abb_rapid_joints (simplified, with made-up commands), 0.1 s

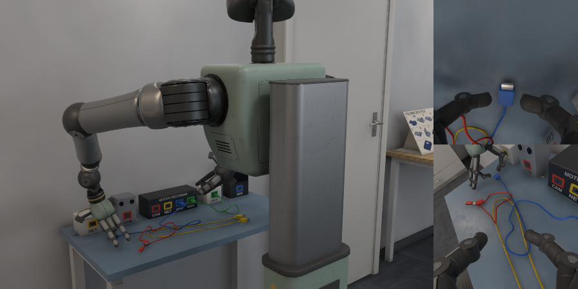R joints 12 33 -12 104 -72 -10 142, 510 -104 922, 27 78 -57, 84 -48 -26, 46, tips 0 -32 145, 23 103 129, 0 31 147, -23 102 129. L joints 82 28 -122 62 -46 23 -48, 610 221 795, -3 -26 -96, 100 0 -4, 31, tips 0 26 129, 23 -102 129, 0 -23 130, -23 -101 131. Torso joints 798. Base. Camera -818 795 1423, 79 -58 -20, -59 -80 -1
T_ROB_R: MoveAbsJ [11.8,33.4,-11.5,104.4,-71.6,-9.6,141.9], v10, fine, tool0;
T_ROB_R: g_MoveTo 45.8;
T_ROB_R: Set_thumb [0.0,-32.5,145.0];
T_ROB_R: Set_index [23.0,102.7,129.0];
T_ROB_R: Set_middle [0.0,31.0,146.6];
T_ROB_R: Set_ring [-23.0,102.5,128.9];
T_ROB_L: MoveAbsJ [82.0,28.3,-122.3,61.9,-45.6,22.7,-48.4], v10, fine, tool0;
T_ROB_L: g_MoveTo 31.3;
T_ROB_L: Set_thumb [0.0,25.6,129.0];
T_ROB_L: Set_index [23.0,-102.4,128.9];
T_ROB_L: Set_middle [0.0,-23.4,130.2];
T_ROB_L: Set_ring [-23.0,-101.1,130.6];
Set_torso [798.4];
Set_base [0.0,0.0,0.0];

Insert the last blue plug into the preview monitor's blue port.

T_ROB_R: Set_thumb [0.0,-33.0,145.0];
T_ROB_R: Set_index [23.0,102.3,129.6];
T_ROB_R: Set_middle [0.0,31.1,146.5];
T_ROB_R: Set_ring [-23.0,102.5,128.8];
T_ROB_L: MoveAbsJ [81.0,27.9,-122.4,60.8,-44.8,22.4,-48.6], v50, fine, tool0;
T_ROB_L: g_MoveTo 31.4;
T_ROB_L: Set_thumb [0.0,24.8,129.5];
T_ROB_L: Set_index [23.0,-102.2,129.5];
T_ROB_L: Set_middle [0.0,-23.9,130.2];
T_ROB_L: Set_ring [-23.0,-103.5,128.5];
Set_base [0.1,0.0,0.0];
